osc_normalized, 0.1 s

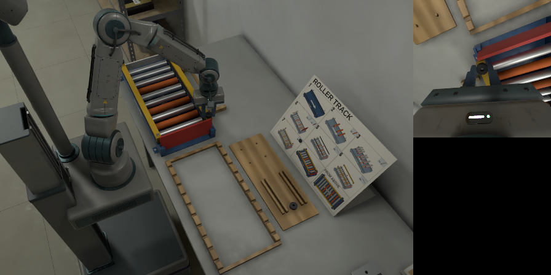R 476 66 907, 0 0 -100, -97 25 0, 26. Base. Camera 86 -785 1967, 25 56 -79, 91 -41 0

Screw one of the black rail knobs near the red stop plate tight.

[0.000, 0.000, 0.000, 0.001, 0.000, -0.309, 0.70, 0.000, 0.000, 0.000]
